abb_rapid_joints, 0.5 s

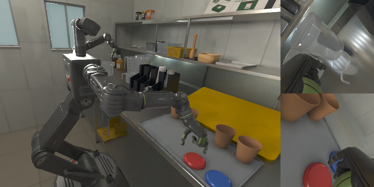R joints 94 101 -100 93 52 -72 60, 312 -700 65, -16 -8 -98, 45 -89 0, 55, tips 15 -1 124, 15 95 125, 6 43 74, -10 40 66, -22 39 60. L joints 126 74 -98 93 84 -81 10, 486 450 298, 3 17 -99, -100 9 -1, 69, tips 15 12 123, 15 -101 125, 6 -43 74, -9 -41 66, -21 -39 59. Torso joints 391. Base. Camera -211 -995 512, 54 76 -36, 83 -56 6
T_ROB_R: MoveAbsJ [93.9,101.3,-100.3,92.7,51.7,-71.6,59.7], vmax, fine, tool0;
T_ROB_R: g_MoveTo 55.3;
T_ROB_R: Set_thumb [14.8,-1.0,124.2];
T_ROB_R: Set_index [14.8,95.1,124.9];
T_ROB_R: Set_middle [6.2,43.4,74.1];
T_ROB_R: Set_ring [-9.6,40.3,65.9];
T_ROB_R: Set_little [-21.6,38.8,59.6];
T_ROB_L: MoveAbsJ [126.2,74.1,-98.1,93.4,84.4,-81.2,10.1], vmax, fine, tool0;
T_ROB_L: g_MoveTo 68.9;
T_ROB_L: Set_thumb [15.2,11.8,123.1];
T_ROB_L: Set_index [15.1,-100.8,125.2];
T_ROB_L: Set_middle [6.0,-43.4,73.9];
T_ROB_L: Set_ring [-9.4,-40.6,65.7];
T_ROB_L: Set_little [-21.3,-38.9,59.2];
Set_torso [391.3];
Set_base [0.0,0.0,0.0];

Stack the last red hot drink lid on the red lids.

T_ROB_R: MoveAbsJ [92.3,100.8,-102.4,88.3,52.3,-65.9,58.8], vmax, fine, tool0;
T_ROB_R: g_MoveTo 55.5;
T_ROB_R: Set_thumb [14.8,-1.7,124.8];
T_ROB_R: Set_index [14.8,95.7,125.8];
T_ROB_R: Set_middle [6.2,43.4,74.2];
T_ROB_R: Set_ring [-9.6,40.2,66.0];
T_ROB_R: Set_little [-21.4,38.8,59.7];
T_ROB_L: g_MoveTo 69.1;
T_ROB_L: Set_thumb [15.1,12.0,123.5];
T_ROB_L: Set_index [15.0,-105.0,123.5];
T_ROB_L: Set_middle [6.0,-43.7,73.7];
T_ROB_L: Set_ring [-9.5,-39.8,65.2];
T_ROB_L: Set_little [-20.7,-39.1,58.7];
Set_base [0.0,0.2,0.0];
